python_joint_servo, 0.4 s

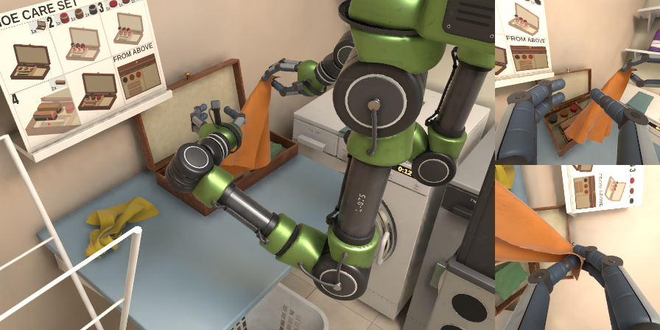R joints -21 -2 146 -4 -105 8, 521 -80 1275, 96 21 -20, 21 -1 98, 0, tips 0 -3 145, 12 2 147, -12 5 146. L joints 20 -4 126 94 -100 34, 508 133 1270, 76 -65 -5, -65 -76 0, 37, tips 0 28 145, 12 -26 147, -12 -26 147. Torso joints 769. Base. Camera -179 808 1815, 53 -61 -59, -75 -66 -1
right.servo_j([-0.374, -0.034, 2.547, -0.072, -1.841, 0.146])
right.gripper.move(0.000)
right.move_thumb(0.000, -0.003, 0.145)
right.move_index(0.012, 0.002, 0.147)
right.move_middle(-0.012, 0.005, 0.146)
left.servo_j([0.351, -0.069, 2.190, 1.642, -1.751, 0.587])
left.gripper.move(0.037)
left.move_thumb(0.000, 0.028, 0.145)
left.move_index(0.012, -0.026, 0.147)
left.move_middle(-0.012, -0.026, 0.147)
torso.move(0.769)
base.move(0.000, 0.000, 0.000)

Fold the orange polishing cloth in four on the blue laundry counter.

right.servo_j([-0.376, -0.034, 2.547, -0.074, -1.842, 0.146])
right.move_thumb(0.000, 0.026, 0.124)
right.move_index(0.012, -0.024, 0.131)
right.move_middle(-0.012, -0.018, 0.133)
left.servo_j([0.404, -0.093, 2.213, 1.670, -1.796, 0.589])
